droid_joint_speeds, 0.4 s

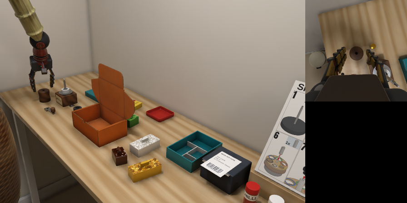R joints -17 21 48 83 60 19 -97, 606 261 88, 21 36 -91, 86 -52 -1, 72. Torso joints 364. Base. Camera -283 -847 625, 80 43 -43, 48 -88 2

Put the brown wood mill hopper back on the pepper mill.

[0.00, 0.09, 0.23, -0.23, 0.22, -0.03, -0.23, 0.45, 0.001, 0.000, 0.000, 0.000]
